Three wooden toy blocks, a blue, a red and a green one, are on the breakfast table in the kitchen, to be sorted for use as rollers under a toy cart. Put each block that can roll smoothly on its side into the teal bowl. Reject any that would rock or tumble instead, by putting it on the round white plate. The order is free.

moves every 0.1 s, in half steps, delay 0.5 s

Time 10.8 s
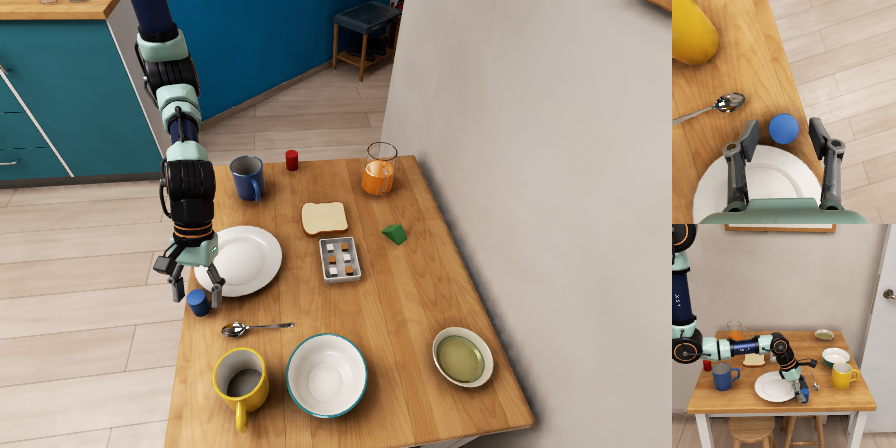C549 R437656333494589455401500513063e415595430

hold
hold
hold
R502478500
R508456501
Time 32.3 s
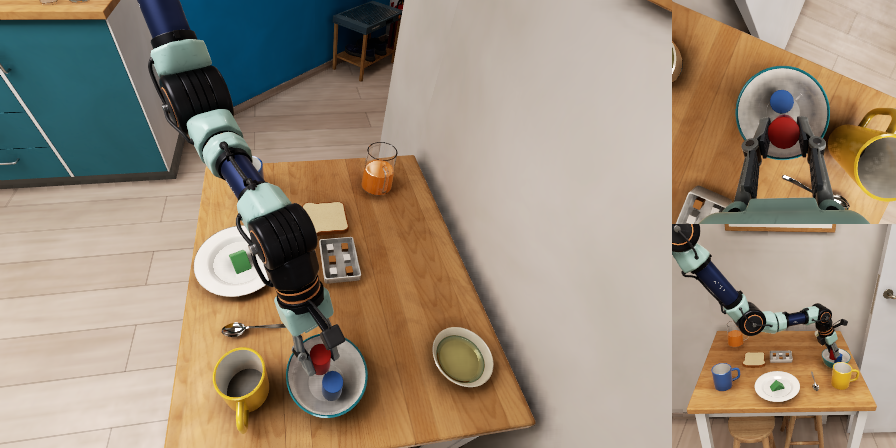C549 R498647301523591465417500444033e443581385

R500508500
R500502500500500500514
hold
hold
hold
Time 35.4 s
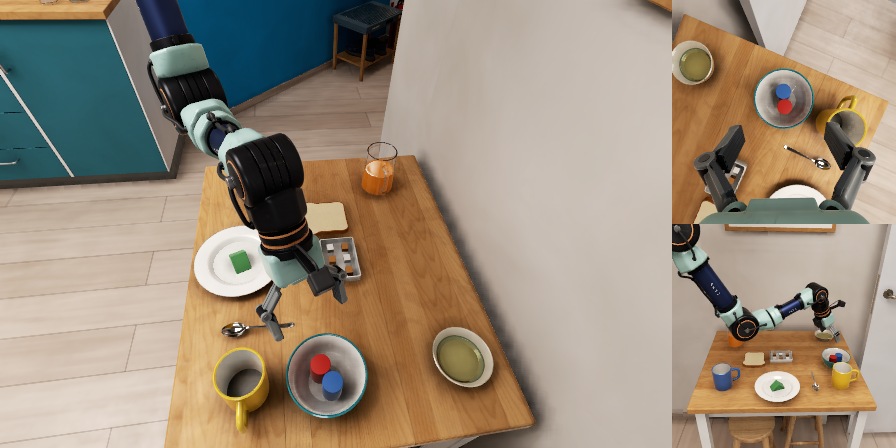C549 R494622308524591465417500444096e439585391

hold
hold
hold
hold
hold
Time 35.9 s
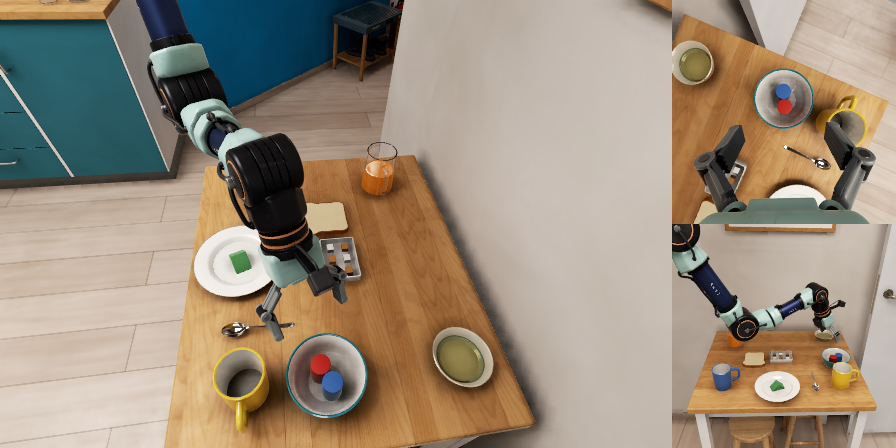C549 R494622308524591465417500444096e439585391

done
